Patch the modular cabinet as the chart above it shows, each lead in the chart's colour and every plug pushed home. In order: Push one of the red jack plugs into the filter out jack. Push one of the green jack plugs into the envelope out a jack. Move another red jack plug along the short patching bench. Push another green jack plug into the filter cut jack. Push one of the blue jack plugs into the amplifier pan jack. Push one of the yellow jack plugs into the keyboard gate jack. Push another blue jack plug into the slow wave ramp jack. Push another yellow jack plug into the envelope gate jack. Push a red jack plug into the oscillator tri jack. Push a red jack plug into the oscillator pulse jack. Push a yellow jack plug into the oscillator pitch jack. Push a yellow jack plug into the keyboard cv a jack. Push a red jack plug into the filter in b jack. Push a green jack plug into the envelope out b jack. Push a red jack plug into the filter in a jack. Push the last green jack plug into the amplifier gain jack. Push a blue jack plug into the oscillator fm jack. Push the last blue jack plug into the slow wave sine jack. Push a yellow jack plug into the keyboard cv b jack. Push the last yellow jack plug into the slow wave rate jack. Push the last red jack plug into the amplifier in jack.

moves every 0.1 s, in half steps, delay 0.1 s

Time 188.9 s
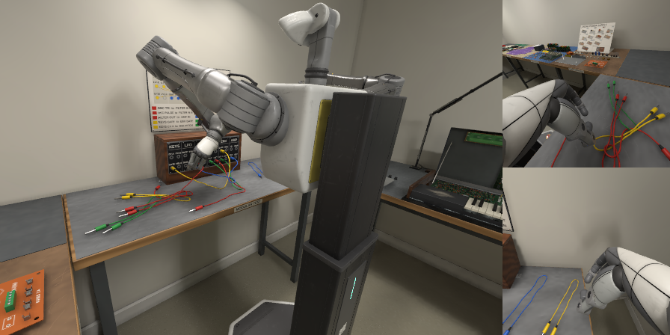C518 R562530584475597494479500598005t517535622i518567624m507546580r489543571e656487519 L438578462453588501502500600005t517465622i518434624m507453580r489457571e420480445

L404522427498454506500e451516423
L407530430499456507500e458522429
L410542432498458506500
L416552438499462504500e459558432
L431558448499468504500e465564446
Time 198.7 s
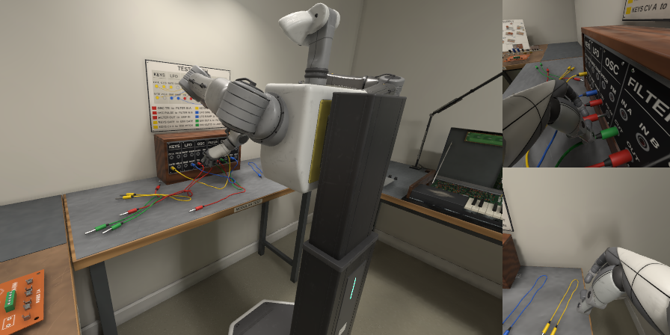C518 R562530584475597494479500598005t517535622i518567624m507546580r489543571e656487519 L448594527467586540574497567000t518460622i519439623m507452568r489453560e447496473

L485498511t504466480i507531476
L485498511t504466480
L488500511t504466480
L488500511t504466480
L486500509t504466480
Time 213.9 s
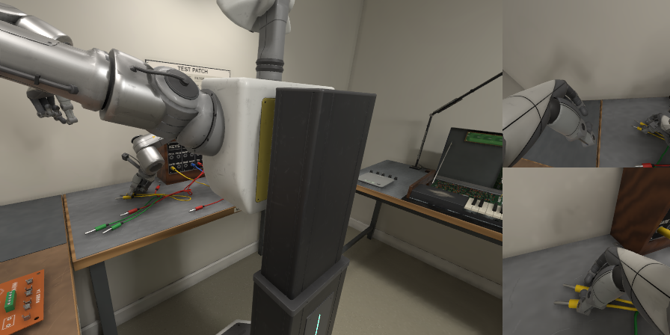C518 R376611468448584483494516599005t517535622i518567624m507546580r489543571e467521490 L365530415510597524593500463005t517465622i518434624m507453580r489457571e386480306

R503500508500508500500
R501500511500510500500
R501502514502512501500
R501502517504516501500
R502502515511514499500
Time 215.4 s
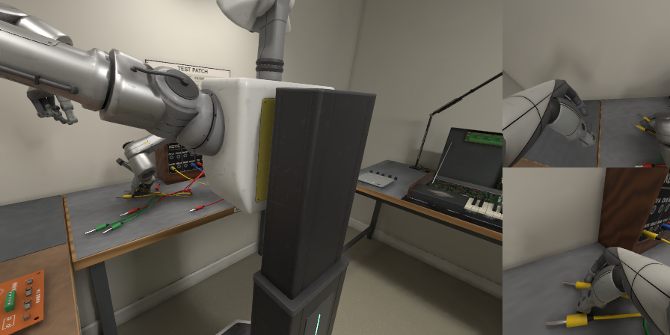C518 R376613476447585507514501599004t517537623i518567624m507546580r489543571e462524481 L365530415510597524593500463005t517465622i518434624m507453580r489457571e386479306

hold
hold
Ri500499499
hold
hold
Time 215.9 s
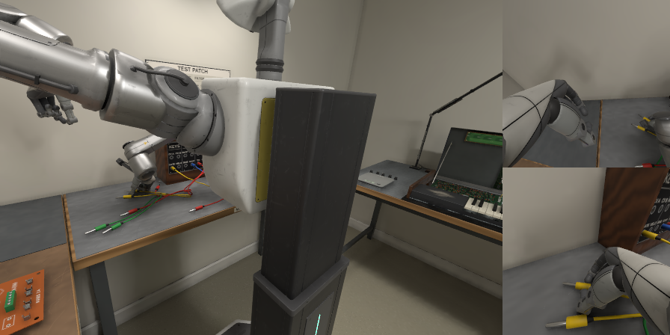C518 R376613476447585507514500599004t517536622i518566624m507546580r489543571e462524481 L365530415510597524593500463005t517465622i518434624m507453580r489457571e386479306

hold
Ri500500501
hold
R504498501500490500500t500503500i500497500
R503496503500474500500t500504501i500495500
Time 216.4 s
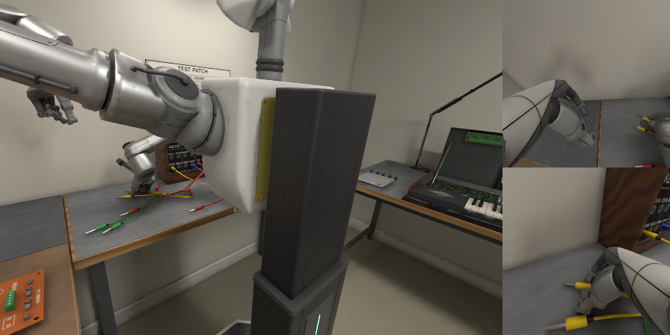C518 R376613476447585507513500599004t517536622i519566624m507546580r489543571e462524481 L365530415510597524593500463005t517465622i518434624m507453580r489457571e386479306

R503496503500474500500i501495500
R503496500t500501500i500498499
R503494497t501512495i502488493m500501498r500500498
R503488497t502522489i504479486m500500496r500500497
R507478495t503527486i506475483r500500497
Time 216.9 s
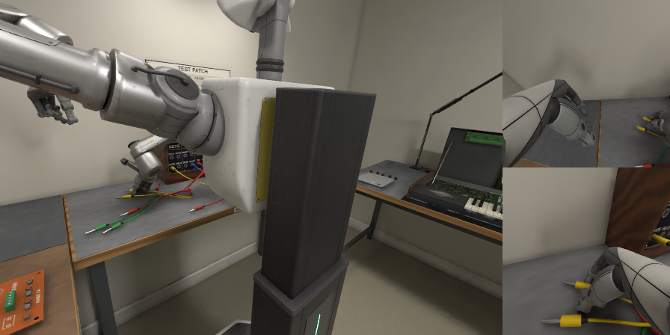C518 R376612476447585500500500600001t518538622i519563623m507547579r489543570e464521485 L365530415510597524593500463005t517465622i518434624m507453580r489457571e386480306

R515470492t503526487i505476485m500500497r500500497
R530456489t503526488i505476485m500500497r500500497
R547444488500504500500t503526488m500500497r500500497
R566434494500512500500t503526488m500500497r500500497
R585434503500522500500t502526488m500500497r500501497
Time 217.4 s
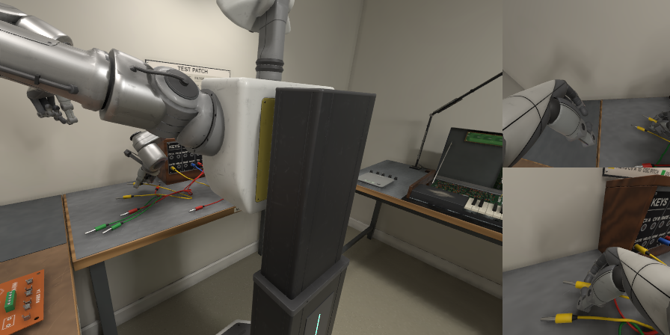C518 R383602474446584501502500600000t518539621i519562622m507547573r489543565e466513489 L365530415510597524593500463005t517465622i518434624m507453580r489457571e386479306

R599438515500532500500t502526488m500500497r500501497
R605444523500538497500t502526488m500500497r500501497
R606452531500544497500t502526488m500501497r500501498
R605458538500546497500t502526488
R604466546500548497500t502526488m500501499r500502499
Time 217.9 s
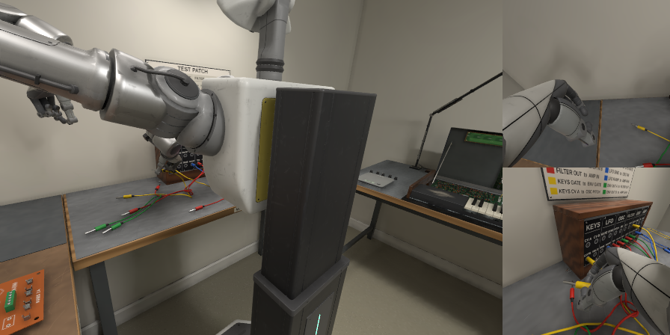C518 R409588479449584517533500595000t518539621i519562622m507547569r489545561e473501497 L365530415510597524593500463005t517465622i518434624m507453580r489457571e386479306

R603470550500548497500t502526488m500501499
R603474556500546497500t502526488e538470533
R600478561500544497500t502526488e540458530
R594480572500540497500t502526488e544452528
R589486578500534497500t502526488e555466537
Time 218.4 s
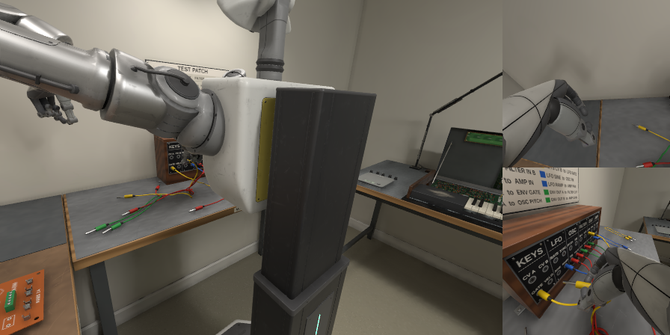C518 R435581494460585534566501575000t518539621i519562622m507549567r489547560e483493506 L365530415510597524593500463005t517465622i518434624m507453580r489457571e386480306

R569492582500524500500t502526488e559480541
R548500579500514500500t502526488e555490537
R521502567t502526488
R503504548t502526488
R495504530t502526488
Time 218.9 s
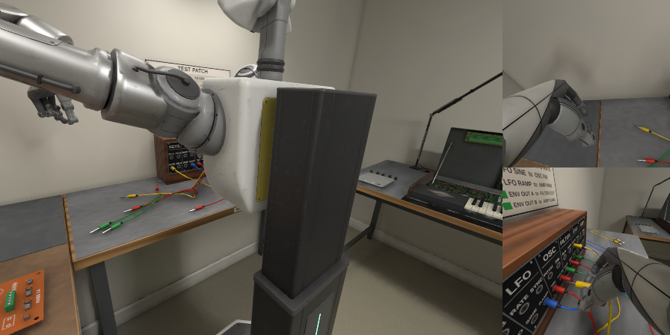C518 R447580513466585540576501564000t518539621i519562622m507549567r489547560e497488515 L365530415510597524593500463005t517465622i518434624m507453580r489457571e386480306

R495502514t502526488
R498498506t502526488
R502498501t502526488
Rt502526488
Rt502526488
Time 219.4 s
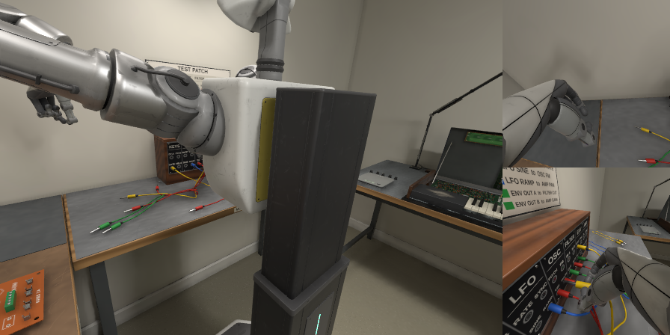C518 R446581516466585540577500564000t518539621i519562622m507549567r489547560e498488516 L365530415510597524593500463005t517465622i518434624m507453580r489457571e386480306

Rt502526488
Rt502526488
Rt502526488
Rt502526488i505476486
Rt503526488
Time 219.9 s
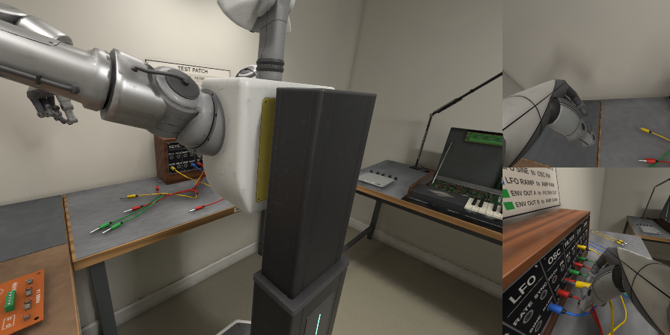C518 R446581516466585540577500564000t518539621i519562622m507549567r489547560e498488516 L365530415510597524593500463005t517465622i518434624m507453580r489457571e386480306

Rt502526488
Rt502526488i505475485
Rt502526488
Rt503526488
Rt503526487
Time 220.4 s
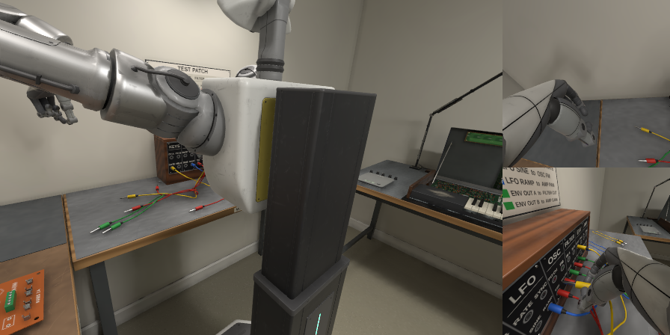C518 R446581516466585540577500564000t518539621i519562623m507549567r489547560e498488516 L365530415510597524593500463005t517465622i518434624m507453580r489457571e386480306

Rt503526487
Rt503526487
Rt503526487
Rt503526487
Rt503526487
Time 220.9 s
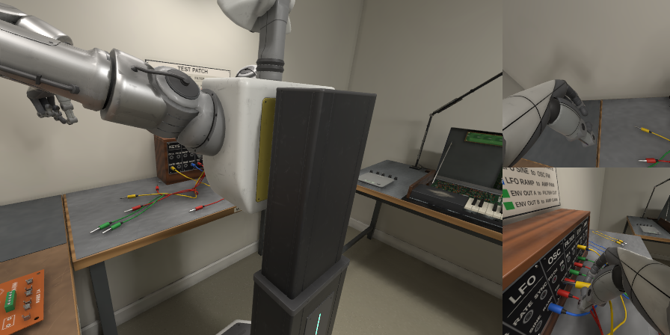C518 R446581516466585540577500564000t518539621i519562623m507549567r489547560e498488516 L365530415510597524593500463005t517465622i518434624m507453580r489457571e386480306

Rt503526487
Rt503526487
Rt503526487
R502500501502502501500t503526487
R496504505505506504500t503526487
